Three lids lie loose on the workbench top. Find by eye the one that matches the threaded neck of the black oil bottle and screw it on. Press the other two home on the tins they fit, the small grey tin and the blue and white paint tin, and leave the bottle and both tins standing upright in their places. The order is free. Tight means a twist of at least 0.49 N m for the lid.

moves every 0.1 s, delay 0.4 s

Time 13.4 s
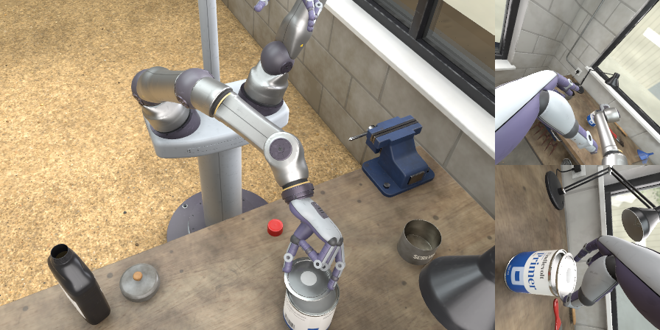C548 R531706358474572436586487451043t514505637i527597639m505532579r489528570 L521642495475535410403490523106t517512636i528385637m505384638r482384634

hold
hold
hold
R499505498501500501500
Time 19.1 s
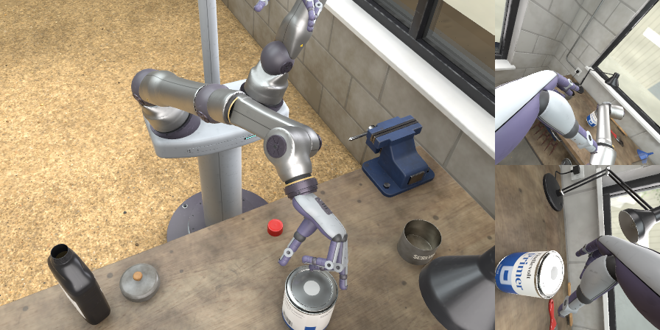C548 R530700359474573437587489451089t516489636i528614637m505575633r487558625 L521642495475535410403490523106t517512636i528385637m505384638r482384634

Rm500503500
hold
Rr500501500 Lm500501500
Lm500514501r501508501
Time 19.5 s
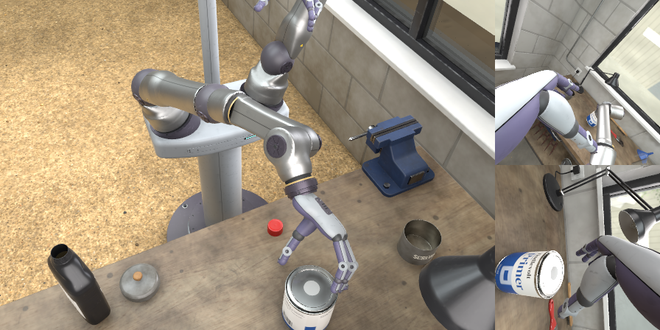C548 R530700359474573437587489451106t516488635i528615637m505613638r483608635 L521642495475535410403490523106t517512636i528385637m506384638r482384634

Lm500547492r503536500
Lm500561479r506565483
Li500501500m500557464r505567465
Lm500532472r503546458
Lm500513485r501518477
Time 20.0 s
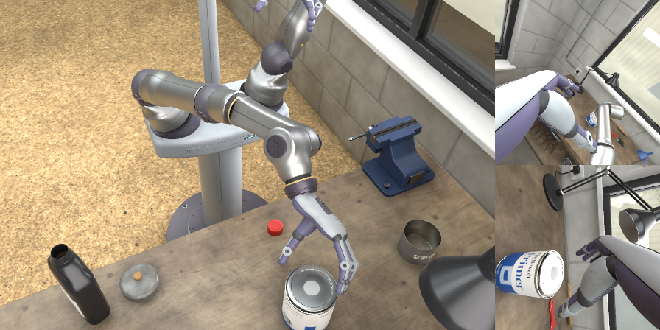C548 R530700359474573437587489451106t516488635i528615637m505616638r482616634 L521642495475535410403490523106t517512636i528385637m505388638r483386634

Lm500505492r500506490
Lr500503493
R493497497501501498500t500507502i500495501m500495500r501494500 Lt500495501i499509501
R481494493504502493500 Lt500489501i499514501
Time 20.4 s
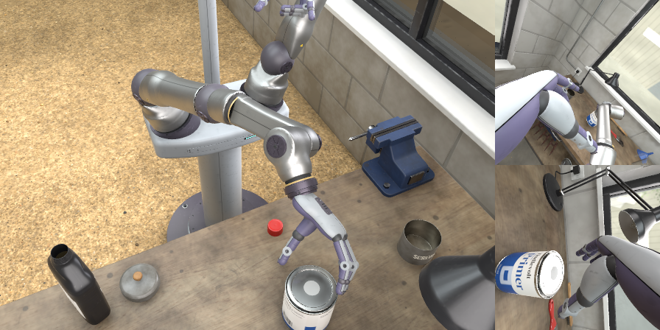C548 R530700359474573437587489451106t516488635i528615637m506616638r482616634 L521642495475535410403490523074t517512636i528386637m505458607r489462603

R469490490506503489500t500506501i499494500r501494500 Lt500487501i499514501
R461487488507503486500t500501500i500498500m500501500 Lt500488500i499511500
R458486488507503485500t500508501i500497501m500498500 L497502494500502499500t500489500i499511500
R455486489507504484500t500501500i500499500r500499500 L492506484499505496500t500489500i499510500
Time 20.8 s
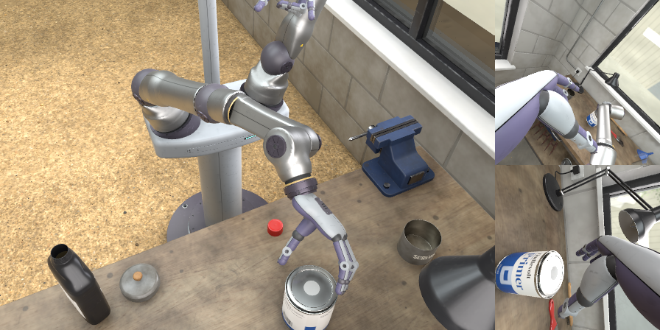C548 R530700359474573437586489451106t516489636i528614638m506615638r482615634 L521642495475535410403490523069t517511636i528389638m506463599r489469590

R454485492507505484500t500504501i500497500m500499500 L487511475498508494500t500488500i499511500
R454484494507505484500t500510501i500493501m500497500 L484514470498510493500t500490500i499511500
R454484496506505484500t500499500i500501500m500499500 L483516468498511492500t500490500i500505500
R454484499506506484500t500494499m500498500 L483517469498511492500t500501500i500503500
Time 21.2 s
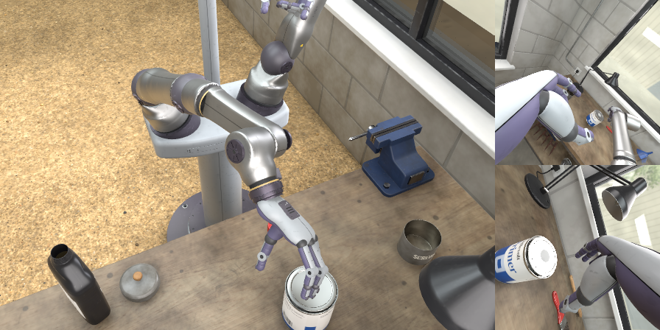C548 R512695354488584447580476444095t516498637i528608639m505611638r483609634 L520643493473535410404491525041t517493637i526408639m505463599r489470589

R453484501505506484500 L483518469499511492500t500491498i499513497m500501497r500500497
R453484502505506485500 L483519469499512492500t500500499i500503500m500500499r500500499
R451485503505507485500 L483519469499512492500t500496500i500499500
R452486505504507484500 L483518470499512491500t500491499i499506498m500501499r500500499
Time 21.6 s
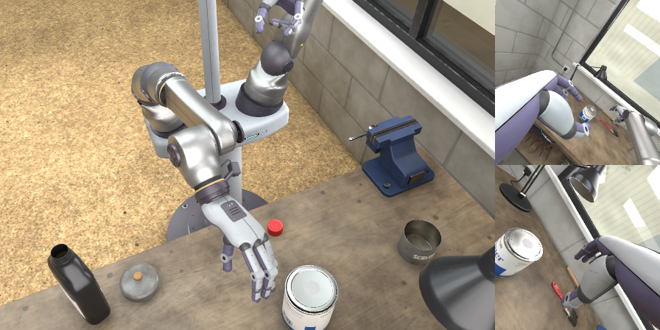C548 R493688352506589455568464436089t516501638i527605639m505608638r483608634 L513649480464536414408502539023t517481637i525418639m506463599r489470589

R452487508504507484500 L482517469499511491500t500498501i500498500m500500501r500500501
R451488510504508485500 L482516468499511491500
R451490511504508485500 L482515468499511491500
R452491512504508485500 L483514468499510491500
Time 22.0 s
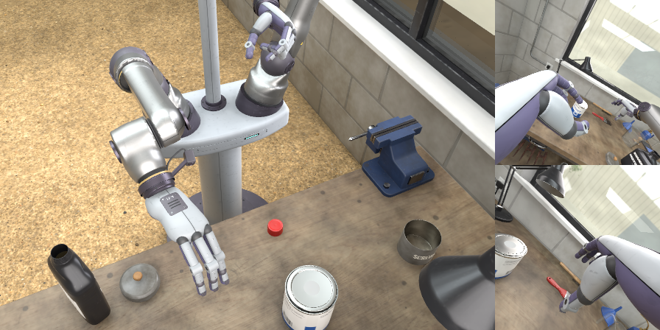C548 R476682353520589460554456428096t516495637i528607638m505608638r483608634 L506656468456539419415512552019t517479636i525423638m506463598r489470587

R452493514504509486500 L482514466498509491500
R452496516504509486500 L482514466498509490500
R452498518504509486500 L482513466498509490500
R454501519504509486500 L483512466498509490500
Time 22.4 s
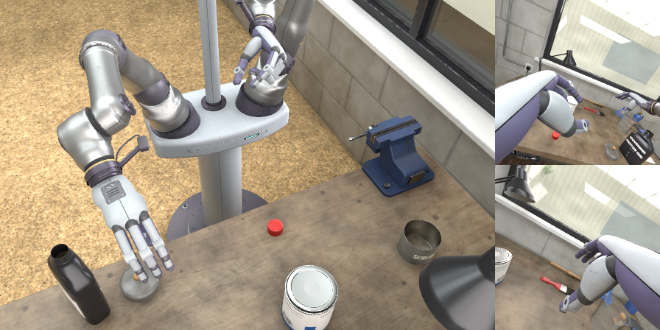C548 R453676358539584461531449420096t516495637i528607638m506608638r483608634 L497664453448545428429524566017t517476637i525421638m506463598r489470588

R454504521504510486500 L481513466497508490500
R457508521504510487500 L482513467497507490500
R458511521504510487500 L481514467497507490500
R459516521505510487500 L481515466497507490500
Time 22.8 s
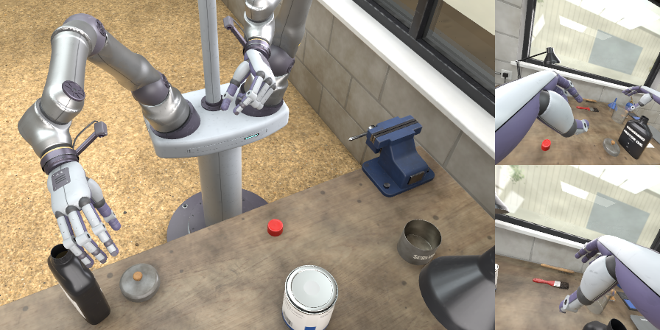C548 R435675364549577460511449415096t516495637i528607638m505608638r483608634 L490669440445551433442534574018t517477637i525421638m505463599r489470588

R463520521505510487500 L481515468496507490500
R467523520505510486500 L482515468496507490500
R471526518505510486500 L480516469496507490500
R475528514504509486500 L480517469496506490500
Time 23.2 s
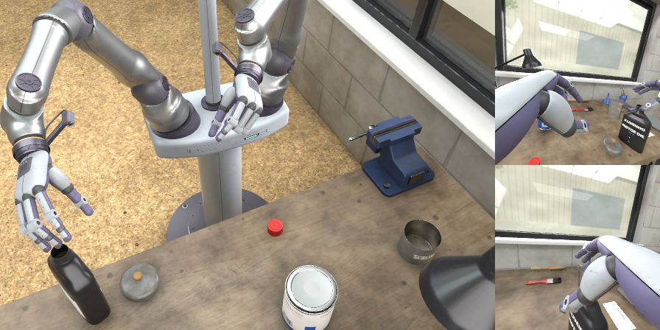C548 R414678374559567455484454412096t516495637i528607638m505608638r483608634 L481676424446557438459546579018t517477637i525421638m505463599r489470588

R479528511504509486500 L479518470496506490500
R484528507504509486500 L479519470496506490500
R489525504503509485500 L480519472496506490500
R492524501502509485500 L479521473496506490500
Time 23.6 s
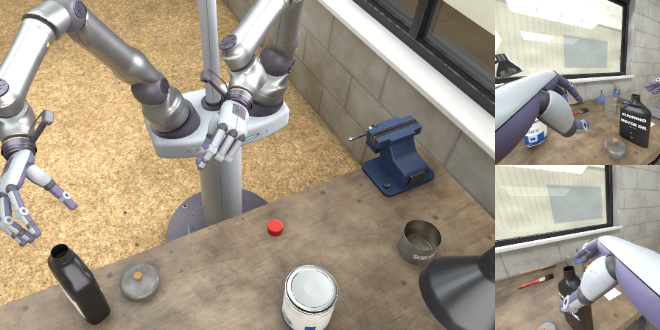C548 R402687381564559450465465413096t516495637i528607638m505608638r483608634 L474682412448562441473554580018t517477637i525421638m506463599r489470588

R495522499502509486500 L479522475495506491500
R496521497502510486500 L478524476495506491500
R497518497503509487500 L480521479496505491500
R497516497503508488500 L484517482497504492500
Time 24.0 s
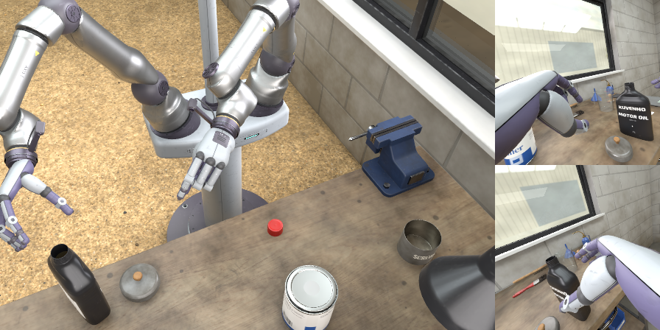C548 R395698384568547444447479418096t516495637i528607638m506608638r483608634 L465691399453566442490561578018t517477637i525421638m505463599r489470588

R498511497502506492500 L490511488498503495500
L496505495
R500500500500501499500
hold
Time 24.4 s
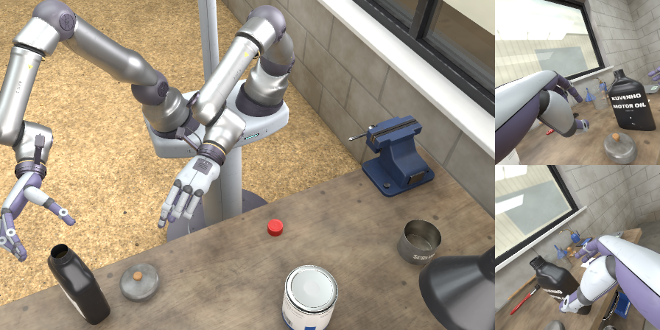C548 R393707383568534435432496427096t516495637i528607638m505608638r483608634 L455702388458570442508567574018t517477637i525421638m506463599r489470588

hold
L499500500499500500500
L495502498498502496500
L488505495498506490500
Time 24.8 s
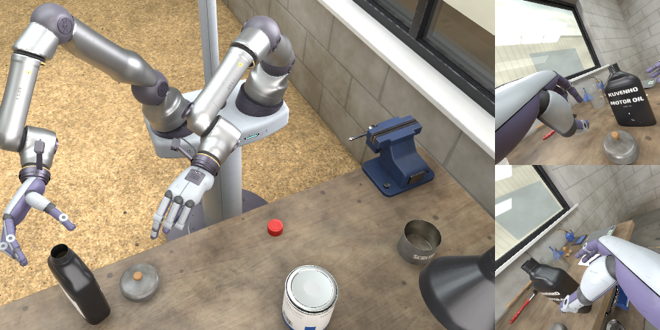C548 R392709382567531432429500430096t516495637i528607638m506608638r483608634 L454704386459570442511567573018t517477637i525421638m505463599r489470588

L481509492496511484500
L476513490494514477500
L474517489492516472500
L476519489491517469500
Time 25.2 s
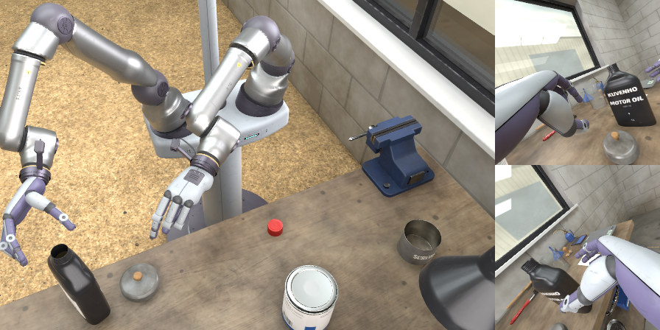C548 R392709382567531432429500430096t516495637i528607638m505608638r483608634 L452704385461571441516568572018t517477637i525421638m506463599r489470588

L480521490490518467500
L486521492490517468500
L491521494491516470500
L496518496492513474500
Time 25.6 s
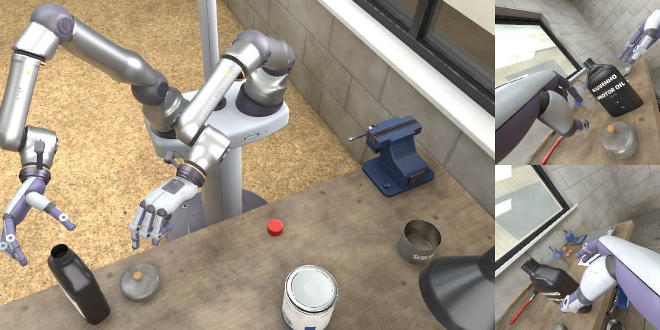C548 R392709382567531432429500430096t516495637i528607638m506608638r483608634 L443711381475577441554561558018t517477637i525421638m505463599r489470588

L499514497494510479500
L500509498496507486500
L501505498498503493500
hold
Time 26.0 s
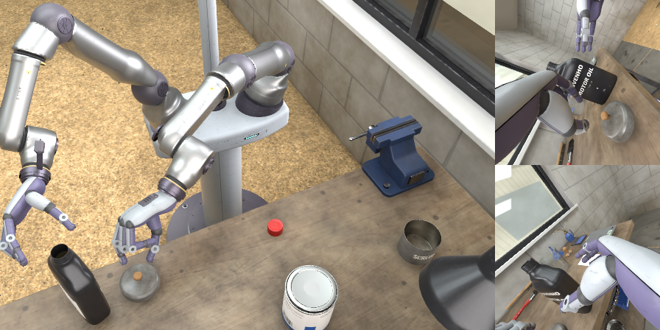C548 R392709382567531432429500430096t516495637i528607638m505608638r483608634 L438720377497575434588533533018t517477637i525421638m506463599r489470588

L500500500500500500500
hold
hold
L496508500
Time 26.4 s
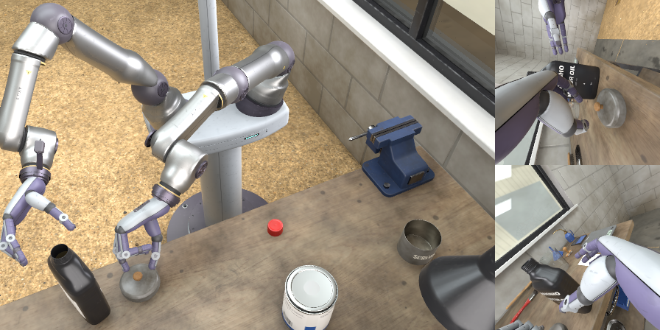C548 R392709382567531432429500430096t516495637i528607638m505608638r483608634 L438723376504571430595518524018t517477637i525421638m506463599r489470588

L493516499
L494520499
L497516499
L499514500
L500511500
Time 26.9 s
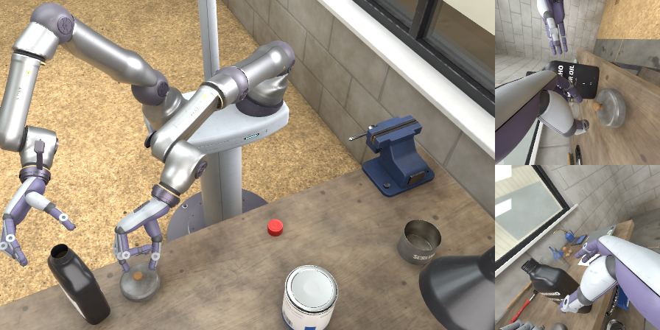C548 R392709382567531432429500430096t516495637i528607638m506608638r483608634 L438724376504571430595518524018t517477637i525421638m505463599r489470588

L500506500
hold
hold
Lt500496500i500502500
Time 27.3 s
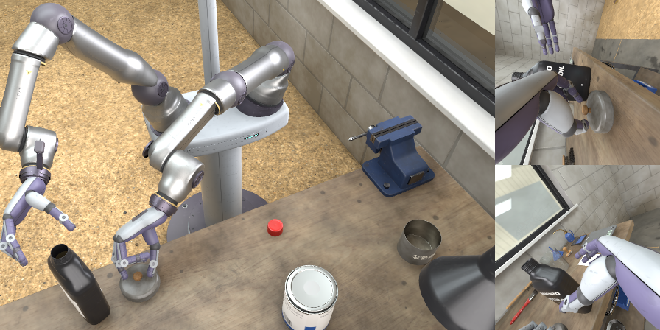C548 R392709382567531432429500430096t516495637i528607638m506608638r483608634 L436732376504571430595518524018t517477637i525421638m506463599r489470588

Lt500494500i500504500
Lt500494500i500504500
Lt500495500i500504500
Lt500495500i500504500
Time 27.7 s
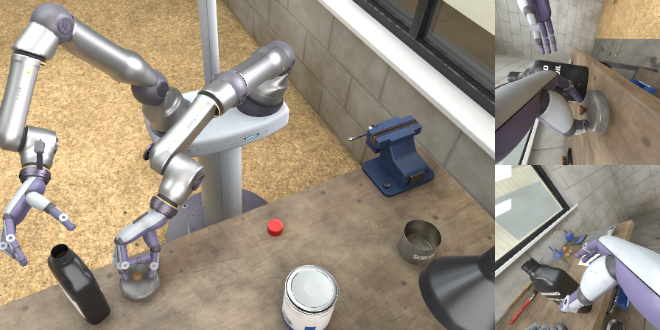C548 R392709382567531432429500430096t516495637i528607638m506608638r483608634 L436733376504571430595518524017t517476637i525422638m506463599r489470588

Lt500495500i500504500
Lt500495500i500504500
Lt500495500i500504500
Lt500495500i500504500
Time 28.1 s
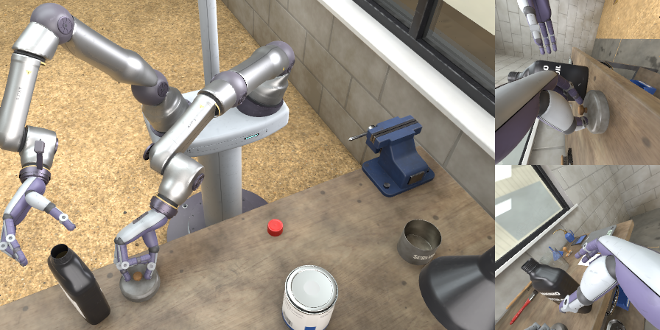C548 R392709382567531432429500430096t516495637i528607638m505608638r483608634 L436733376504571430595518524007t517469637i524427638m505463599r489470588

Lt500492498i499507498m500501499r500500499
Lt502477491i498522491m500502495r500501496
Lt504463482i497535481r500502495
Lt506460479i497538478m500502495r500501495
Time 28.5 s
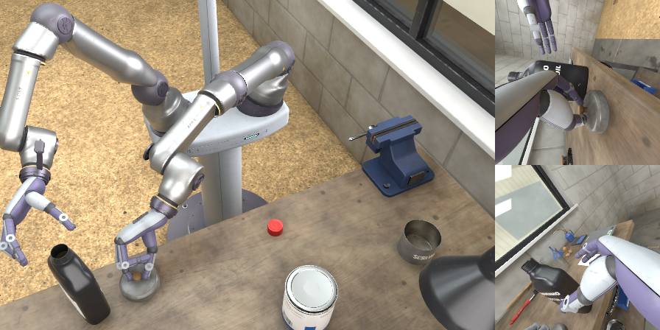C548 R392709382567531432429500430096t516495637i528607638m506608638r483608634 L436733376504571430595518524001t517465638i524430638m506463599r489470588

Lt507460480i497538479m500502495r500501495
Lt507463482i497535481m500502495r500501495
Lt507470487i498529486m500502495r500501495
Lt506477492i498522491m500502495r500501495
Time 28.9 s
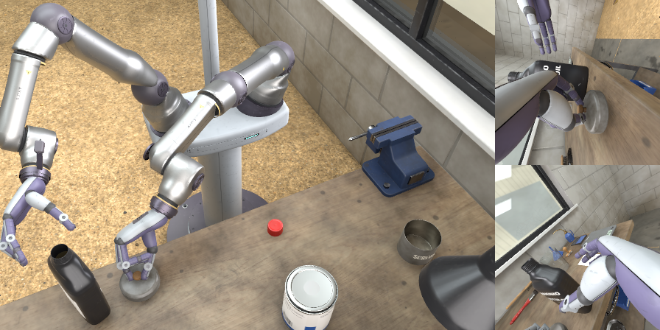C548 R392709382567531432429500430096t516495637i528607638m506608638r483608634 L436733376504571430595518524000t514462636i524433637m506464596r489471583

L501498500t506482494i499517494m500502495r500501495
L501488500m500502495r500500495
L504476501500499500500m500502495r500500495
L513468502500497500500i498519493m500501495
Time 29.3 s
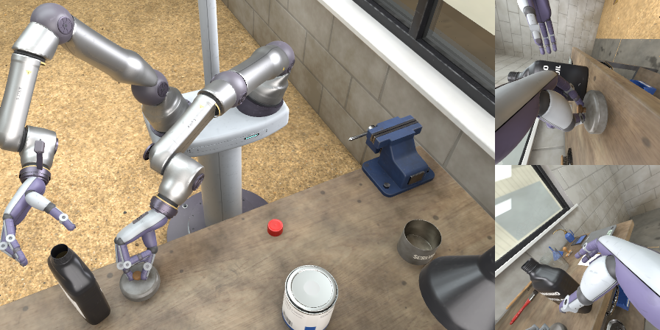C548 R392709382567531432429500430096t516495637i528607638m506608638r483608634 L436733376504571430595518524000t514462636i524433637m506464593r489472577

L524466503500495500500m500501495
L532464504500493500500m500501495
L536464505500491500500m500501495
L539462505500490500500m500501495
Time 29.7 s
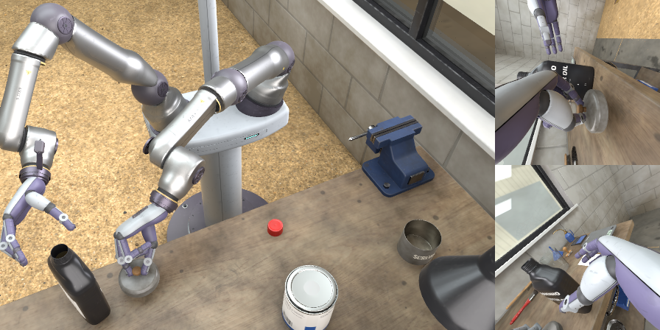C548 R392709382567531432429500430096t516495637i528607638m505608638r483608634 L438725376505571430595518526000t516462636i524432638m505466589r489472571

L540463505500491499500
L541467506500491499500m500501496
L544471506500490500500
L546477506500489500500
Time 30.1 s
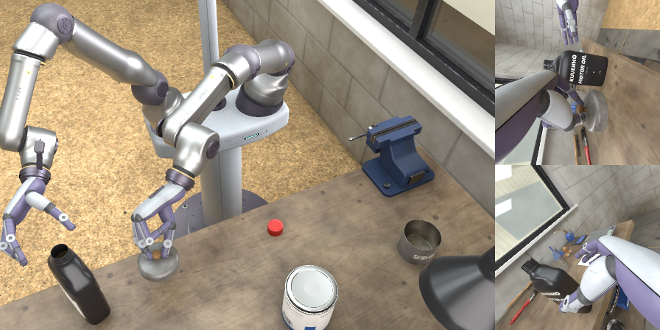C548 R392709382567531432429500430096t516495637i528607638m506608638r483608634 L452711378512571431592518535000t516462636i524432638m505466583r489473570

L549481506500488500500
L551486506499488500500
L552491506499488500500
L552497506500488499500
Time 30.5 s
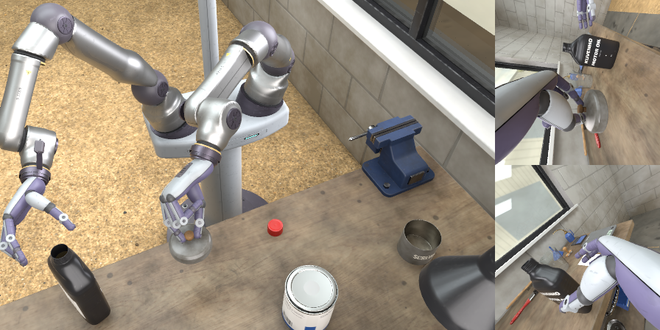C548 R392709382567531432429500430096t516495637i528607638m505608638r483608634 L470697381522572434586518548000t515462636i524432638m506467579r489473570

L552500506500488499500
L552504506499488500500
L551506507499488500500
L552508507500488500500
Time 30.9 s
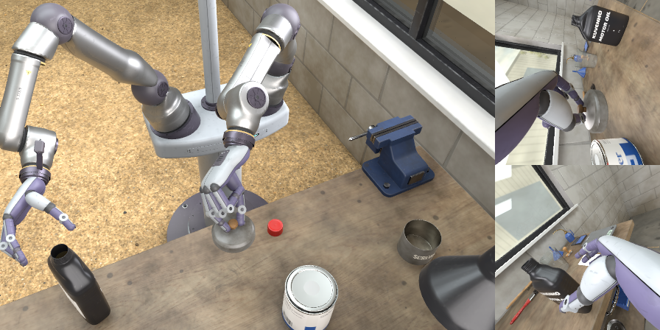C548 R392709382567531432429500430096t516495637i528607638m506608638r483608634 L495693384535571439575518564000t515462636i524432638m505468579r489473570

L552509506500488500500t506481494
L552511506500488500500
L551510507500489500500
L552510507500489500500
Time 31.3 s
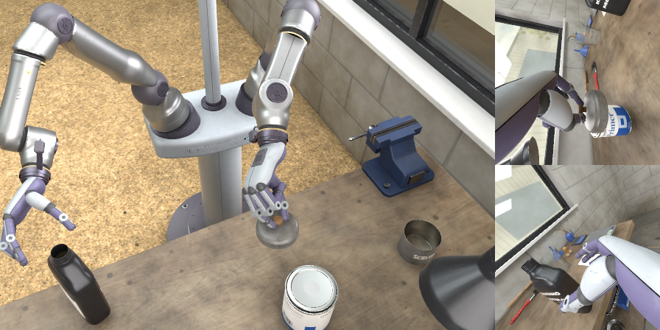C548 R392709382567531432429500430096t516495637i528607638m506608638r483608634 L518695387545571446563518576000t515462636i524432638m505468579r489473570

L551510506500488500500
L551510506500488500500
L552511507500488500500
L553510507500488499500
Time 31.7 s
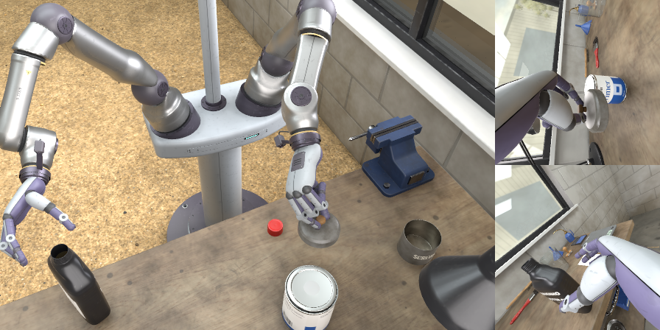C548 R392709382567531432429500430096t516495637i528607638m506608638r483608634 L538699390552572454551518584000t517462637i524432638m505468579r489473570

L551510506500489499500
L551510506500489500500
L552511507500488500500
L550510506500488500500
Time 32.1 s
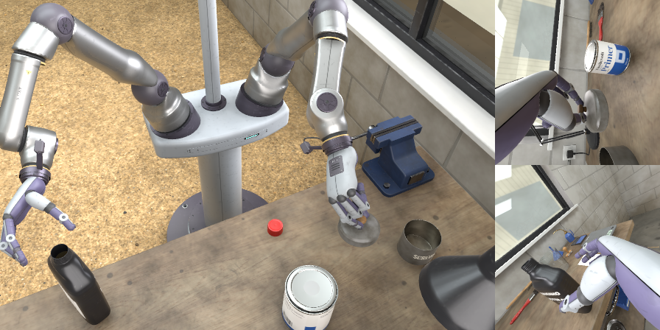C548 R392709382567531432429500430096t516495637i528607638m506608638r483608634 L561704393559572464535518592000t517462637i524432638m505468579r489473570

L549510506500489499500i498519492
L540508505500491499500
L527505504500494500500
L514502502500497500500
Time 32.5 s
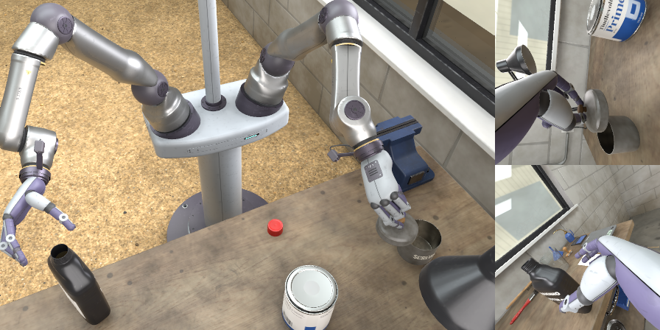C548 R392709382567531432429500430096t516495637i528607638m505608638r483608634 L583708396565572474519518597000t517462637i524432638m505468579r489473570

hold
hold
hold
hold
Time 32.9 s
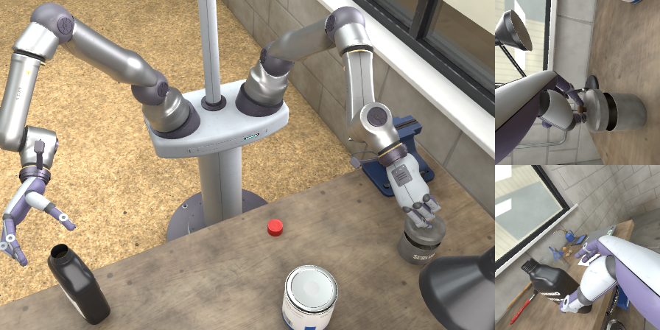C548 R392709382567531432429500430096t516495637i528607638m505608638r483608634 L599711398567572482507518598000t517463637i524433638m506468579r489473570

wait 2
L499506499501500500500
L499512497502500500500
L499513497502500500500
L500511499
L500510500
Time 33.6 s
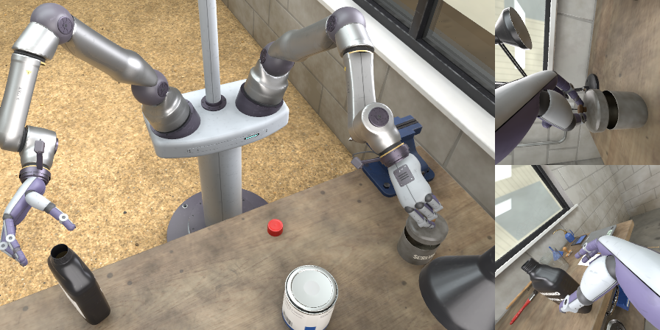C548 R392709382567531432429500430096t516495637i528607638m505608638r483608634 L599712398568572483507517598000t517463637i524433638m505468579r489473570

L500508500
hold
L500501500
L500500500
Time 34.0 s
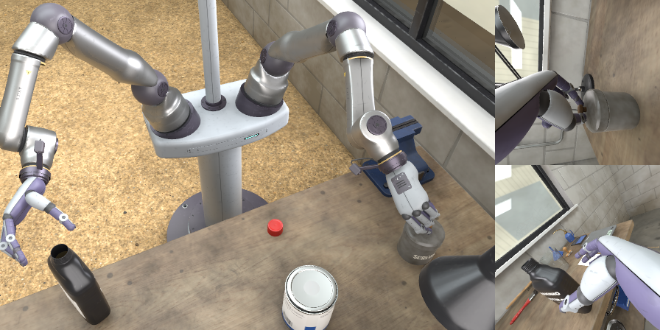C548 R392709382567531432429500430096t516495637i528607638m506608638r483608634 L599717397568572484507515599000t516463637i524433638m505468579r489473570

hold
L500501500
L500504500
L500507500
L500509500
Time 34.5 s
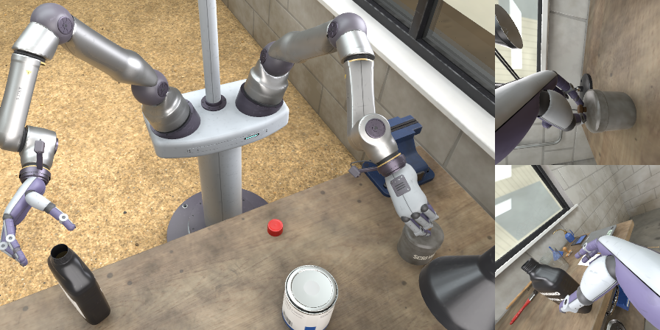C548 R392709382567531432429500430096t516495637i528607638m505608638r483608634 L599719397568572484507515599000t516463637i524433638m505468579r489473570

L500509500
L500512500t505479492i498520492
L500514499t506474490i498524490
L500517499t507470487i498528487
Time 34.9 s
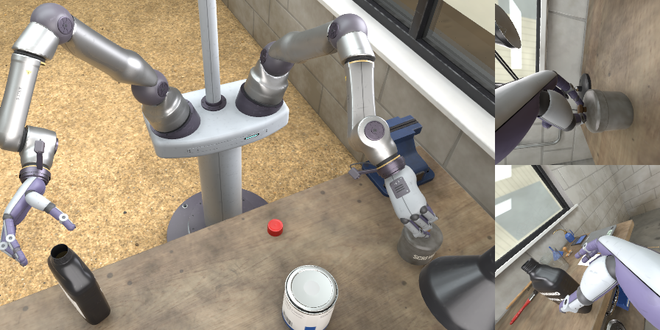C548 R392709382567531432429500430096t516495637i528607638m506608638r483608634 L599720397568572484507515599000t516463637i524433637m506468579r489473570

L500519500t505467485i497530485
Lt506463482i497534482
L500519500t507460480i497537479
hold
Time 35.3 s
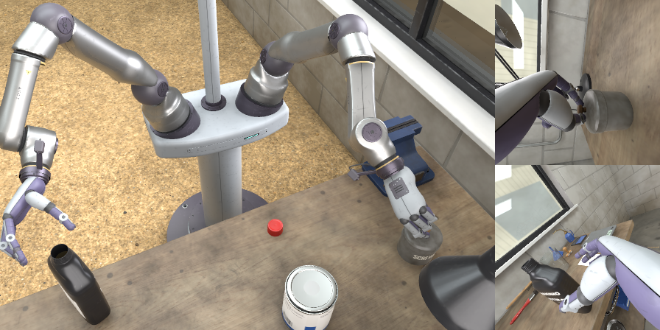C548 R392709382567531432429500430096t516495637i528607638m506608638r483608634 L599721397568571483507517598000t515463637i524434637m506468579r489473570

hold
L500514500
L500509500
L500505499
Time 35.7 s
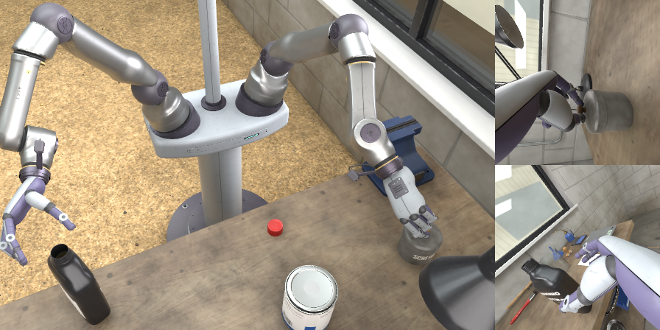C548 R392709382567531432429500430096t516495637i528607638m505608638r483608634 L599721397568571482507519598000t514462636i524434637m505468579r489473570

L500502500t505469487i497529486
Lt501489497i499510497
L500502500t500501500i500499500
Lt500501500i500499500
